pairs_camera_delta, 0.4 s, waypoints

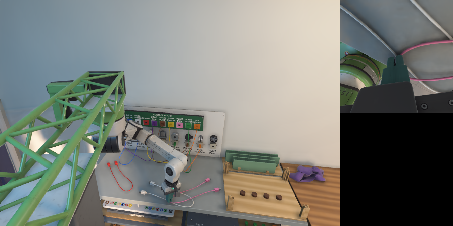R -4 473 1143, -10 88 45, 86 -15 48, 2. Base. Camera 930, 0 -91 -42

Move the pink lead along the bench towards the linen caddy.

position x=+0 y=+0 z=+0 grip=+21 | base forward=+0 left=+0 turn_left=+0.0
